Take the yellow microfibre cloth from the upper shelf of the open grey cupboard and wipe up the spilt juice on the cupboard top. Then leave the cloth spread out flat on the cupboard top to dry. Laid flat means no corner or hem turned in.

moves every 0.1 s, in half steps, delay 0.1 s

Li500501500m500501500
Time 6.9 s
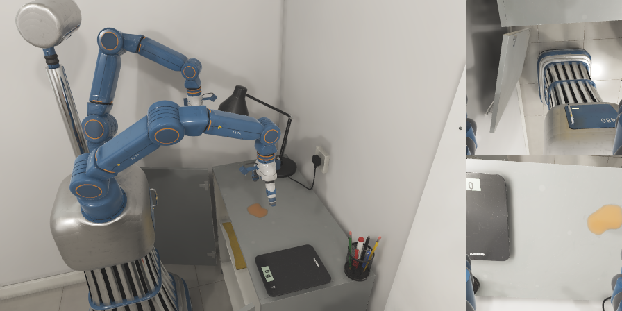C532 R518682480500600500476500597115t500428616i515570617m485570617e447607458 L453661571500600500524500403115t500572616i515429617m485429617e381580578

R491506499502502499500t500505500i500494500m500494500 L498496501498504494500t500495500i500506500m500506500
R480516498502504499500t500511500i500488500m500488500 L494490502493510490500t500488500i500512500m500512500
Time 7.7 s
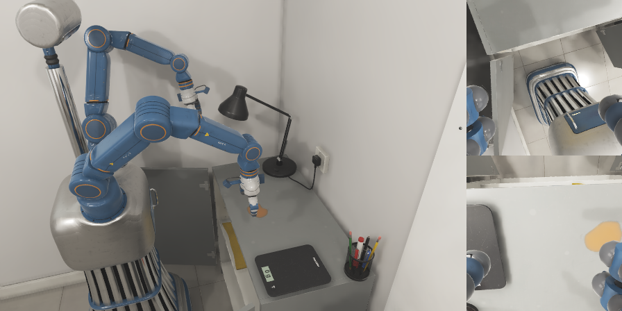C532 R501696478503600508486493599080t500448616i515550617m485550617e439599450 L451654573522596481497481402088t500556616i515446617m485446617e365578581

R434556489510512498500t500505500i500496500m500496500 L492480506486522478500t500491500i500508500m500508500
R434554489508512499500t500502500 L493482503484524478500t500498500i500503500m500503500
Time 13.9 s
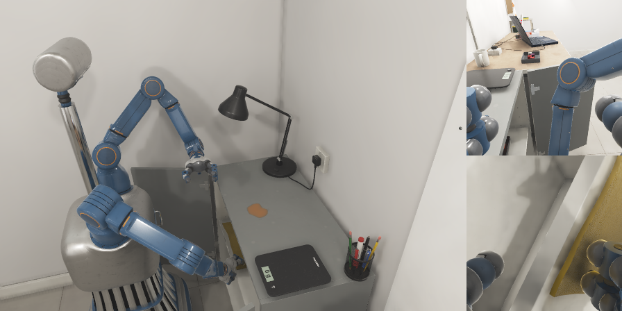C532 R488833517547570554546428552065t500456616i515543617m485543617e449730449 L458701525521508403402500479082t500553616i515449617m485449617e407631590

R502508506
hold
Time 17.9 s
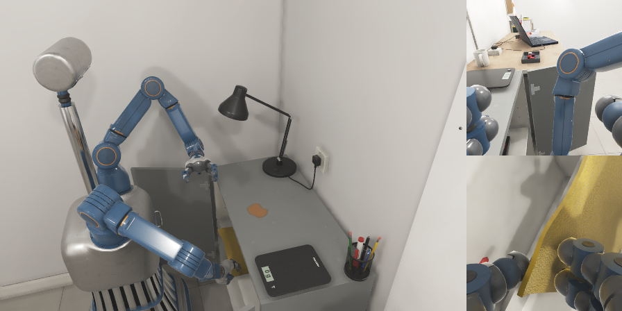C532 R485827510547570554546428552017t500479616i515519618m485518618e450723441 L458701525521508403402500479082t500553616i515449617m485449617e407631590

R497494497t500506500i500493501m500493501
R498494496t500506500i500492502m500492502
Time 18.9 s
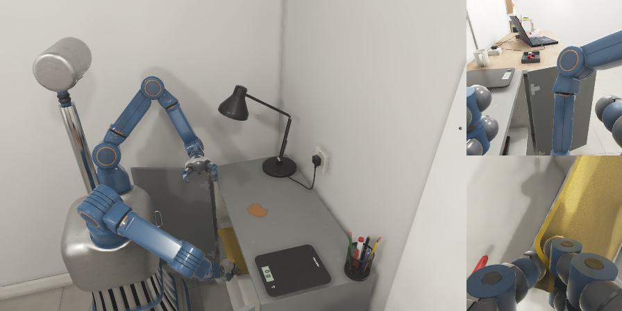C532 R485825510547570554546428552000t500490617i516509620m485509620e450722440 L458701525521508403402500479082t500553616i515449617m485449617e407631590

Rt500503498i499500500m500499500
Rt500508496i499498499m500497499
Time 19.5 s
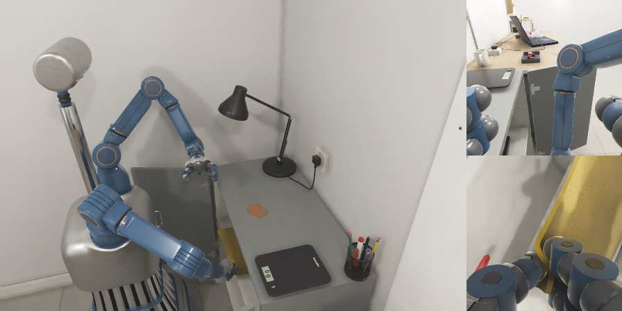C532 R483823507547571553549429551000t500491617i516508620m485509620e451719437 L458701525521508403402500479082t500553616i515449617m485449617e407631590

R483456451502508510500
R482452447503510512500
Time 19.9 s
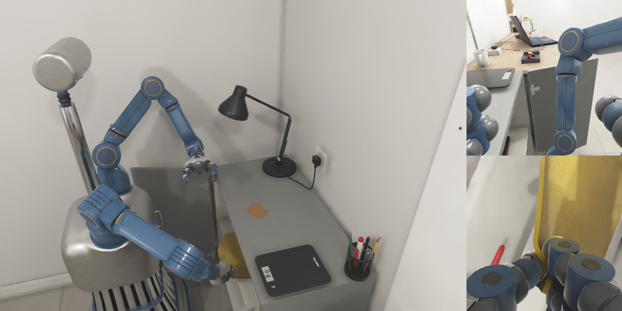C532 R480812495545573551558433546000t500491617i516508620m485509620e450707427 L458701525521508403402500479082t500553616i515449617m485449617e407631590

R485440450502510514500
R488432451504510514500
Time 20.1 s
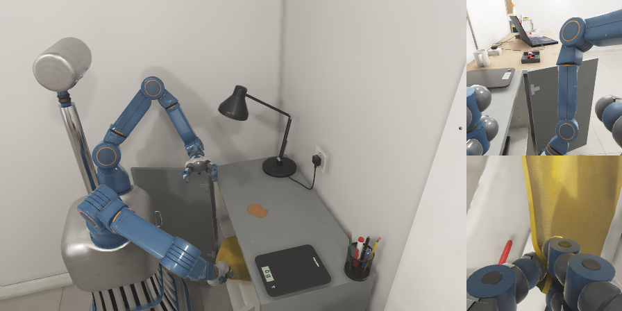C532 R478806490543576550563436543000t500491617i516508620m485509620e449699422 L458701525521508403402500479082t500553616i515449617m485449617e407631590

R488426451504512514500
R489420453502512514500
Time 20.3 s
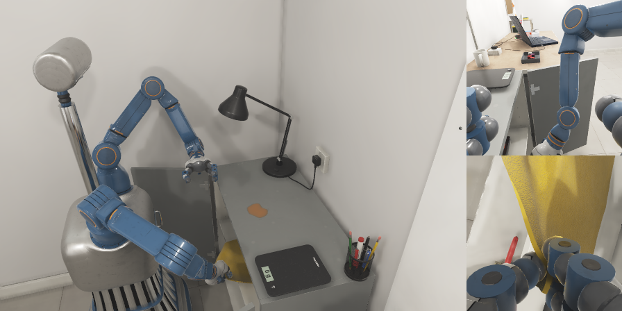C532 R476797484541577549569439539000t500491617i516508619m485509620e447690418 L458701525521508403402500479082t500553616i515449617m485449617e407631590

R489420455502510514500
R491418458501508513500
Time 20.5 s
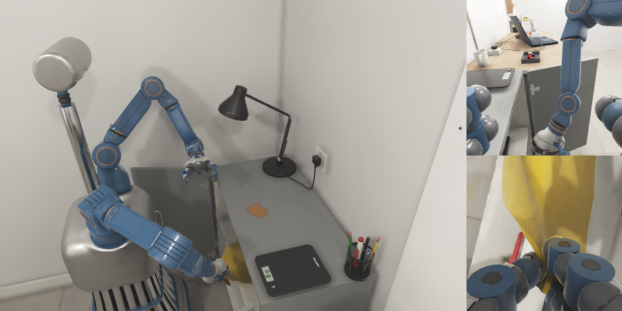C532 R475788479539579548573442536000t500491617i516508619m485509620e444679415 L458701525521508403402500479082t500553616i515449617m485449617e407631590

R489414463501506513500
R486410473498502512500
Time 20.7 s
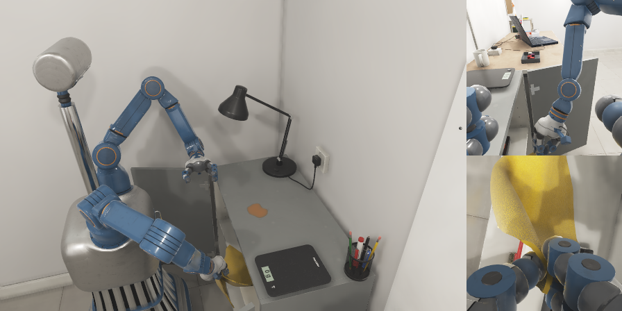C532 R474779475536581547577446534000t500491617i516507619m485509620e441668413 L458701525521508403402500479082t500553616i515449617m485449617e407631590

R485406485498498510500
R482404499494492507500
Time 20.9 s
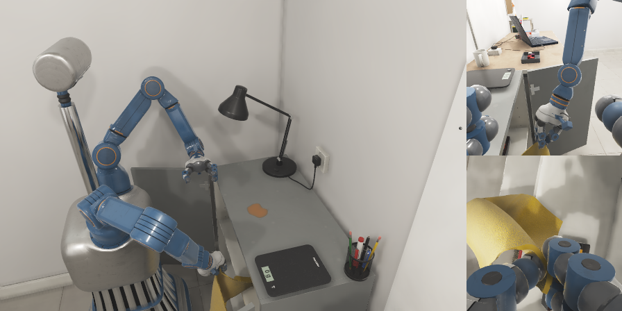C532 R472768473533583546579449535000t500491617i516507619m485508620e436657414 L458701525521508403402500479082t500553616i515449617m485449617e407631590

R481402510491486504500
R482404523490480502500
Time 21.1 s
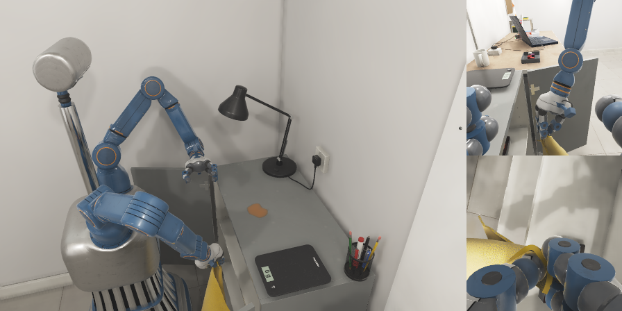C532 R470758474529585545578452541000t500491617i516507619m485508620e432644418 L458701525521508403402500479082t500553616i515449617m485449617e407631590

R481406532489476500500
R481406536487474501500
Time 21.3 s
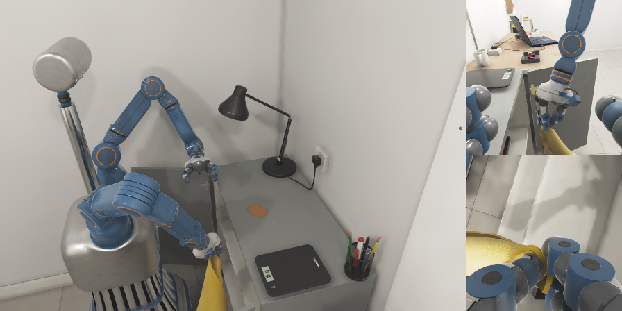C532 R468747477525586543574454549000t500491617i516507619m484508620e427634423 L458701525521508403402500479082t500553616i515449617m485449617e407631590

R479406537487474501500
R481404532487474499500
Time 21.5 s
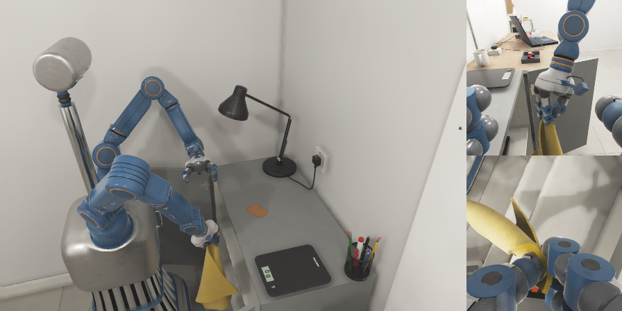C532 R466737481521589541569457559000t500491617i516507619m484508620e421625429 L458701525521508403402500479082t500553616i515449617m485449617e407631590

R481404528487472499500
R484402524487472499500
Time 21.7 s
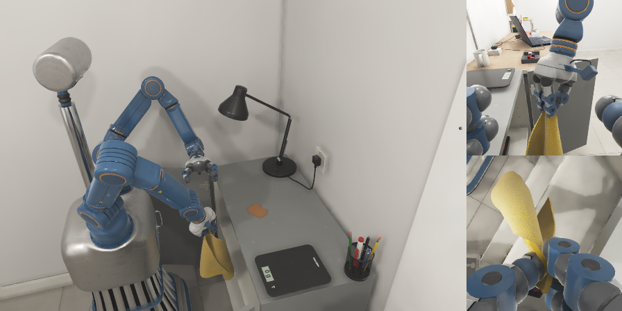C532 R464726484517591538562460568000t500491617i516508619m484508620e413618433 L458701525521508403402500479082t500553616i515449617m485449617e407631590

R487402521487470499500
R487402516485468500500
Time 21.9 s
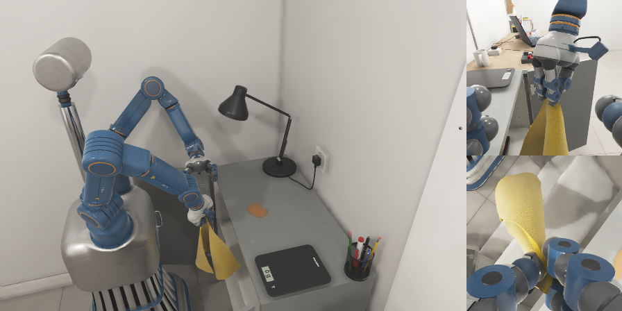C532 R462715487513593535553464576000t500491617i516508619m484508620e406613436 L458701525521508403402500479082t500553616i515449617m485449617e407631590

R489404511485468500500
R492408508485468500500
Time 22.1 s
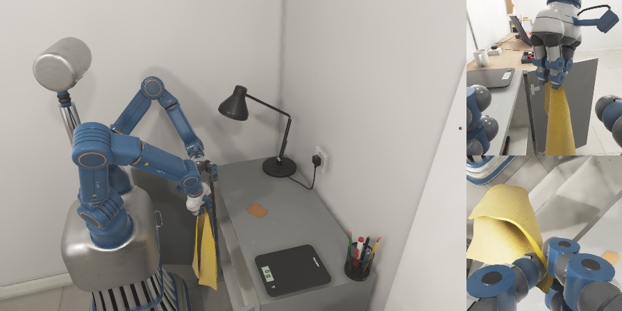C532 R461704488510595530543469584000t500491617i516508619m484508619e399610440 L458701525521508403402500479082t500553616i515449617m485449617e407631590

R493410503485468500500
R493412499485468500500
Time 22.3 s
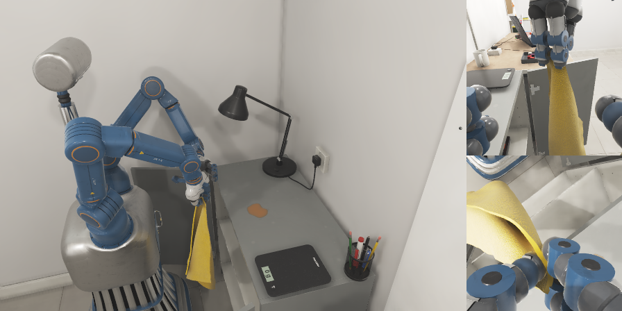C532 R460694489506596526532474591000t500491617i516508619m484508619e395609442 L458701525521508403402500479082t500553616i515449617m485449617e407631590

R496414495485470500500
R498416494485470500500
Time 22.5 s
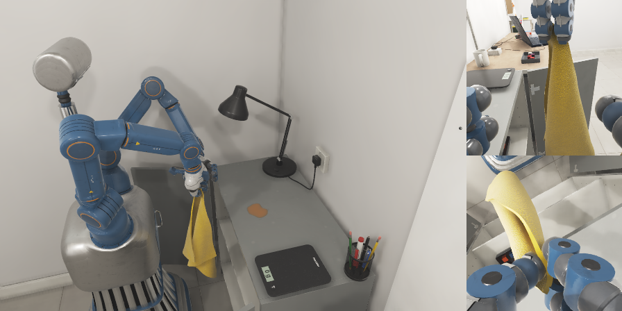C532 R459684488504598520521479595000t500491617i516508619m483507619e392608443 L458701525521508403402500479082t500553616i515449617m485449617e407631590

R497416493485468500500
R497418493483468501500
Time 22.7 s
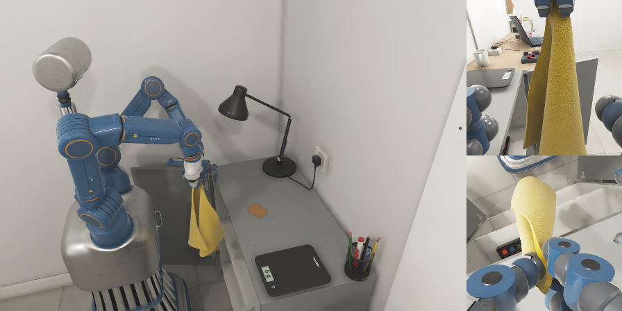C532 R459675487502599515509485598000t500491617i515508619m483507619e391607444 L458701525521508403402500479082t500553616i515449617m485449617e407631590

R497418493483470501500
R497422493485470500500
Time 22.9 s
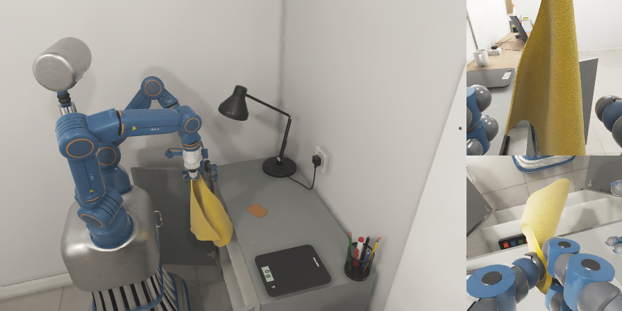C532 R459665487501600509498491600000t500491617i515508619m483507619e391607444 L458701525521508403402500479082t500553616i515449617m485449617e407631590

R497428493487472499500
R498444494489480500500
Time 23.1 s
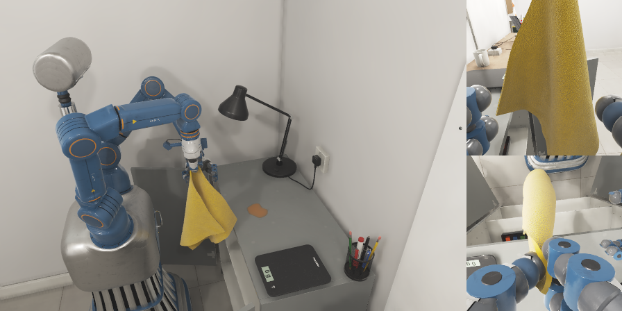C532 R459657486500600504487497599000t500491617i515508619m483507619e392607444 L458701525521508403402500479082t500553616i515449617m485449617e407631590

R498464496494486501500
R499484498496492500500
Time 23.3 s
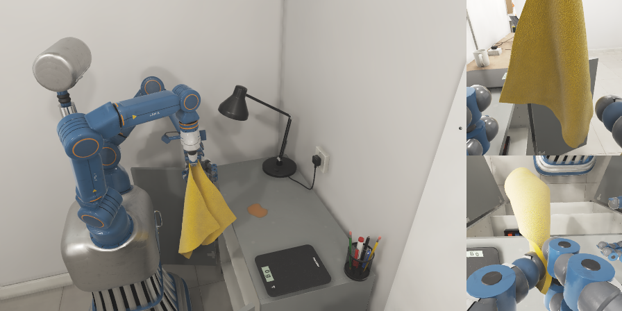C532 R458653485500600501481499598000t500491617i515508619m483507619e393608444 L458701525521508403402500479082t500553616i515449617m485449617e407631590

hold
hold
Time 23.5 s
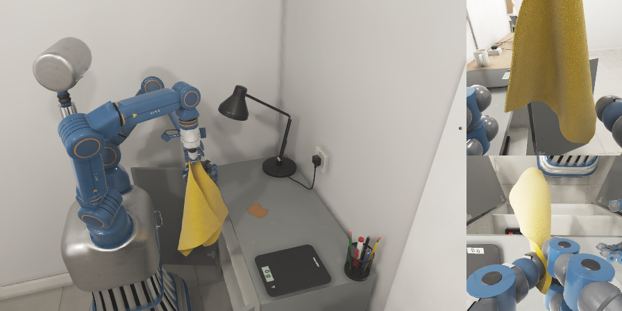C532 R458652485500600500480500598000t500491617i515508619m483507619e394608444 L458701525521508403402500479082t500553616i515449617m485449617e407631590

hold
hold
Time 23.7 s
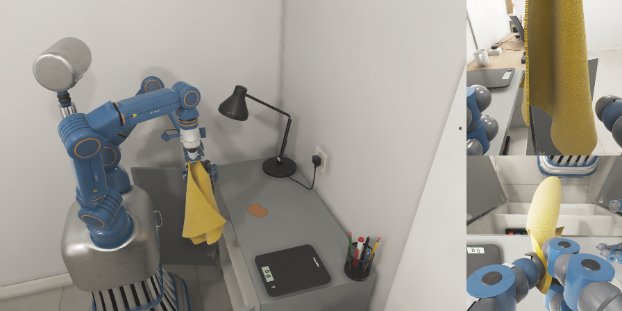C532 R458653485500600500480500598000t500491617i515508619m483507619e394608444 L458701525521508403402500479082t500553616i515449617m485449617e407631590

R499498498
hold
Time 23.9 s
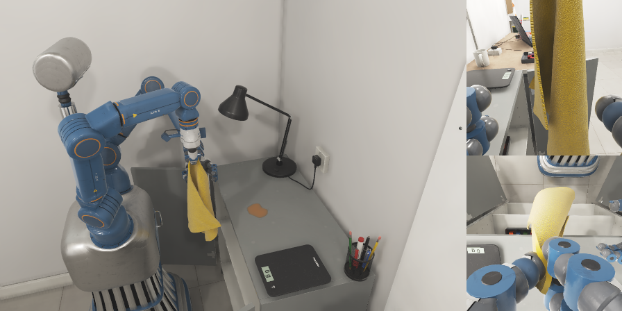C532 R458652485500600500480500598000t500491617i515508619m483507619e394608444 L458701525521508403402500479082t500553616i515449617m485449617e407631590

hold
hold
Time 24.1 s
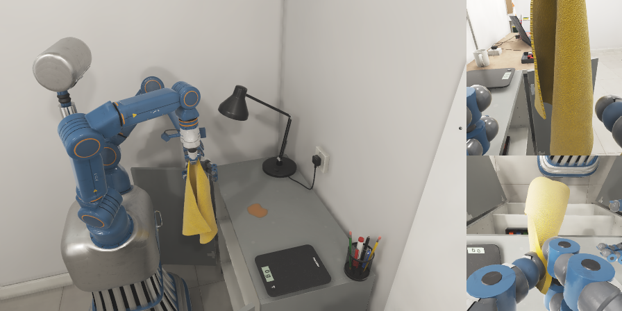C532 R458652485500600500480500598000t500491617i515508619m483507619e394608444 L458701525521508403402500479082t500553616i515449617m485449617e407631590

hold
hold
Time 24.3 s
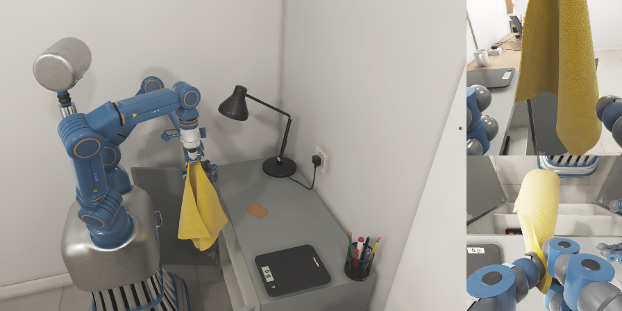C532 R458652485500600500480500598000t500491617i515508619m483507619e394608444 L458701525521508403402500479082t500553616i515449617m485449617e407631590

hold
hold
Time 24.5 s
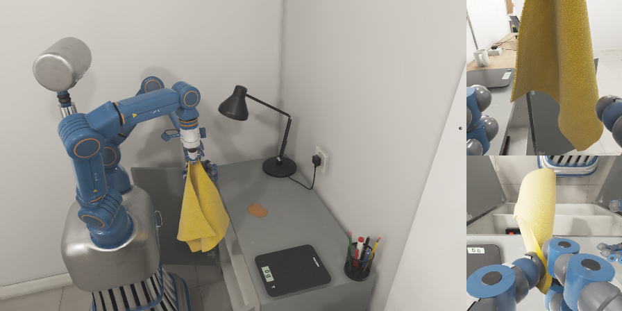C532 R458652485500600500480500598000t500491617i515508619m483507619e394608444 L458701525521508403402500479082t500553616i515449617m485449617e407631590

hold
hold
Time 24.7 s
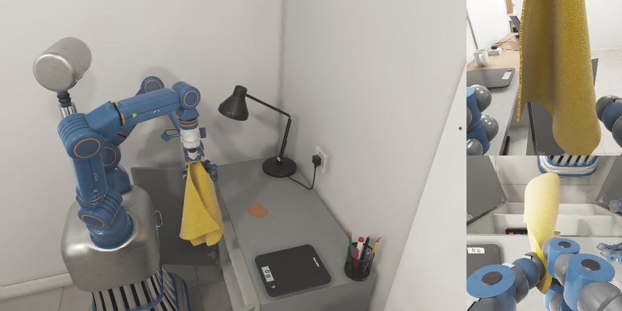C532 R458652485500600500480500598000t500491617i515508619m483507619e394608444 L458701525521508403402500479082t500553616i515449617m485449617e407631590

hold
hold
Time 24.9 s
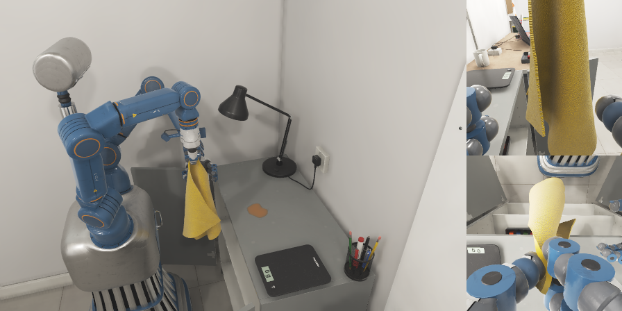C532 R458652485500600500480500598000t500491617i515508619m483507619e394608444 L458701525521508403402500479082t500553616i515449617m485449617e407631590

hold
hold
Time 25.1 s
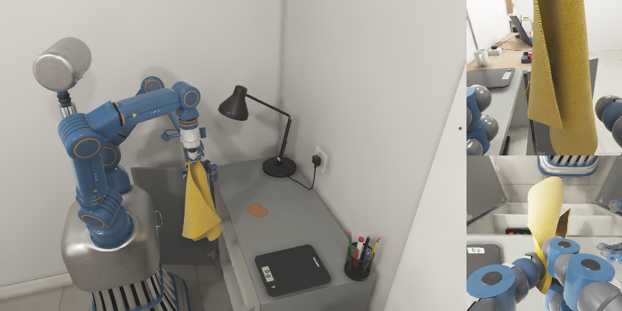C532 R458652485500600500480500598000t500491617i515508619m483507619e394608444 L458701525521508403402500479082t500553616i515449617m485449617e407631590

hold
hold
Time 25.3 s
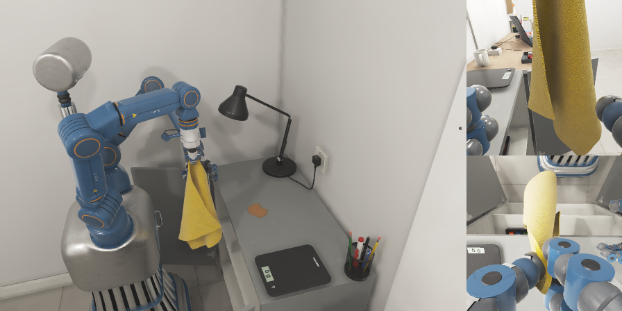C532 R458652485500600500480500598000t500491617i515508619m483507619e394608444 L458701525521508403402500479082t500553616i515449617m485449617e407631590

hold
hold
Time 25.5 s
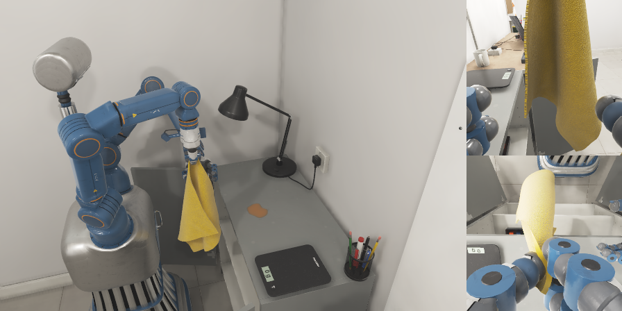C532 R458652485500600500480500598000t500491617i515508619m483507619e394608444 L458701525521508403402500479082t500553616i515449617m485449617e407631590

hold
hold
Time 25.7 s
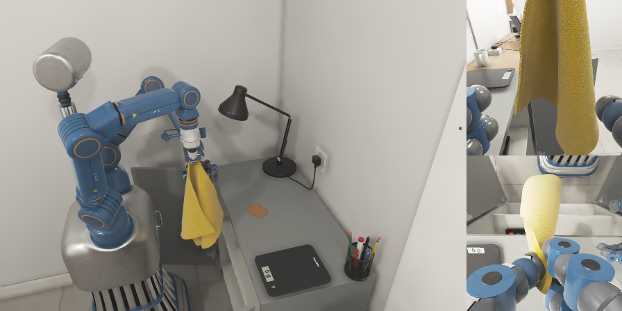C532 R458652485500600500480500598000t500491617i515508619m483507619e394608444 L458701525521508403402500479082t500553616i515449617m485449617e407631590

hold
hold
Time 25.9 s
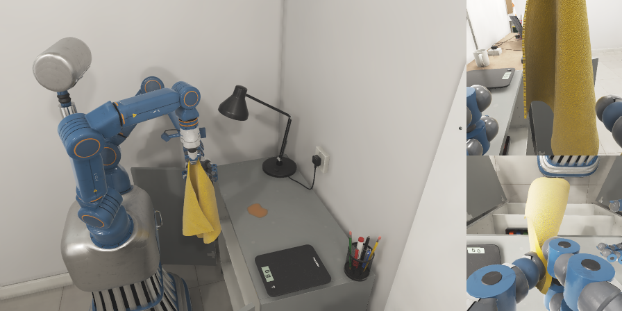C532 R458652485500600500480500598000t500491617i515508619m483507619e394608444 L458701525521508403402500479082t500553616i515449617m485449617e407631590

hold
hold
